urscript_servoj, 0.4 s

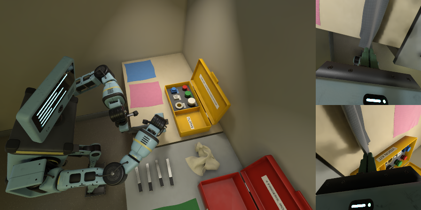R joints 125 14 -77 58 95 -72 -132, 700 -14 887, 20 49 -85, 4 86 51, 2. L joints 143 8 -95 95 101 -93 84, 483 -5 889, 10 13 -99, 0 -99 -14, 2. Torso joints 270. Base. Camera 582 -547 1793, 11 60 -80, 98 -21 -3
servoj([2.1791, 0.2370, -1.3371, 1.0072, 1.6658, -1.2498, -2.3052]) # right
rq_move(251) # right
servoj([2.4988, 0.1459, -1.6610, 1.6506, 1.7588, -1.6302, 1.4706]) # left
rq_move(251) # left
set_torso([0.270])
set_base([0.000, 0.000, 0.0000])

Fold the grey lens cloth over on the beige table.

servoj([2.1594, 0.2983, -1.3731, 1.0453, 1.7008, -1.2145, -2.3357]) # right
rq_move(255) # right
servoj([2.4761, 0.0514, -1.6962, 1.5730, 1.7407, -1.6285, 1.4782]) # left
rq_move(255) # left
set_torso([0.269])
